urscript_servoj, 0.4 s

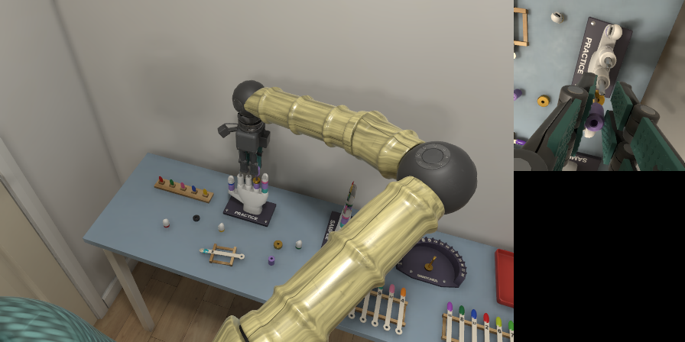R joints 120 48 55 104 -73 -74 -27, 738 -264 994, 0 0 -100, 96 -26 0, 17. Torso joints 631. Base. Camera -42 -338 1824, 67 5 -74, 8 -100 0
servoj([2.0956, 0.8345, 0.9556, 1.8238, -1.2801, -1.2912, -0.4631])
rq_move(215)
set_torso([0.631])
set_base([0.000, 0.000, 0.0000])

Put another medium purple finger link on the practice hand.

servoj([2.0648, 0.8362, 0.9521, 1.8273, -1.3073, -1.2648, -0.4547])
rq_move(226)
set_base([0.000, 0.000, -0.0002])
